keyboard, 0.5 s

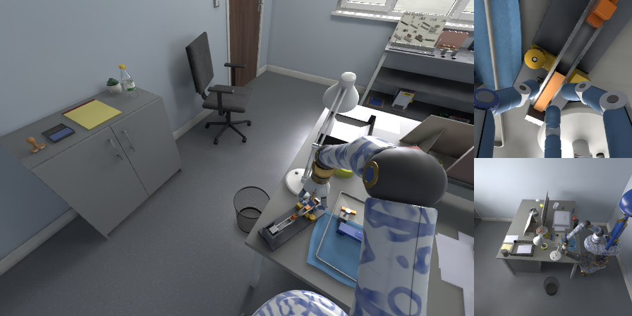R 290 695 429, 4 100 -4, -52 5 85, 26, tips 0 -26 147, 16 10 145, -17 10 145. Base. Head 31 46. Camera 764, 0 72 70, 100 0 0

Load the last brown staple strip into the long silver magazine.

> r18 z5 thumb 0 3 0 index -2 -1 0 middle 2 -1 0
